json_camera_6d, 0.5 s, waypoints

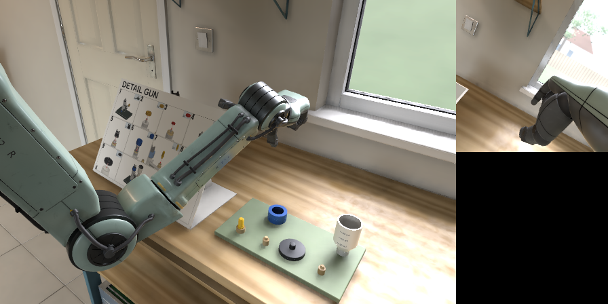R 138 -56 845, 11 54 83, 55 -73 40, 38, tips 19 17 148, 20 95 150, 8 52 89, -13 49 80. Camera 565, 2 -87 -49
{"arm": {"position": [0.138, -0.056, 0.845], "rotation": [-0.827, -0.415, 0.379, 0.552, -0.730, 0.403], "gripper": 0.038, "thumb": [0.019, 0.017, 0.148], "index": [0.020, 0.095, 0.150], "middle": [0.008, 0.052, 0.089], "ring": [-0.013, 0.049, 0.080]}}

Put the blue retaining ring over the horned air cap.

{"arm": {"position": [0.125, 0.106, 0.803], "rotation": [-0.759, -0.332, 0.560, 0.651, -0.385, 0.655], "gripper": 0.038, "thumb": [0.019, 0.017, 0.148], "index": [0.019, 0.095, 0.150], "middle": [0.008, 0.053, 0.089], "ring": [-0.013, 0.049, 0.080]}}
